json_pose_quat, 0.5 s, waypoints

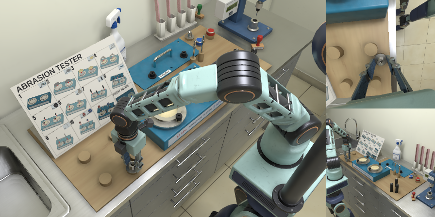R 370 356 54, -1 -1 -100, -98 -17 1, 40. Base. Camera -91 670 1002, 46 -46 -76, -70 -72 1
{"arm": {"position": [0.370, 0.356, 0.054], "rotation": [0.006, 0.766, -0.643, 0.000], "gripper": 0.040}, "base": [0.000, 0.000, 0.000]}

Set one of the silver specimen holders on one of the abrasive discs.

{"arm": {"position": [0.370, 0.356, 0.048], "rotation": [0.005, 0.763, -0.646, 0.000], "gripper": 0.000}, "base": [0.000, -0.001, -0.001]}
